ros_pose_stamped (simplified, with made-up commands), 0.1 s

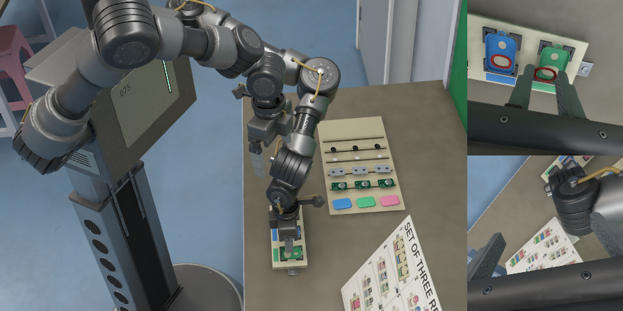R 457 7 421, 0 0 -100, 0 100 0, 110. L 445 62 49, 0 0 -100, 51 -86 0, 28. Camera 986 -834 1349, -44 59 -68, 85 52 -11
right_pose: {position: {x: 0.4567, y: 0.0075, z: 0.4211}, orientation: {x: 0.000, y: -1.000, z: 0.000, w: 0.000}}
right_gripper: {position: 0.1100}
left_pose: {position: {x: 0.4453, y: 0.0617, z: 0.0491}, orientation: {x: 0.964, y: 0.267, z: 0.000, w: 0.001}}
left_gripper: {position: 0.0284}

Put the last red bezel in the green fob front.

right_pose: {position: {x: 0.4567, y: 0.0081, z: 0.4211}, orientation: {x: 0.000, y: -1.000, z: 0.000, w: 0.000}}
left_pose: {position: {x: 0.4452, y: 0.0507, z: 0.0411}, orientation: {x: 0.964, y: 0.267, z: 0.001, w: 0.002}}
left_gripper: {position: 0.0267}
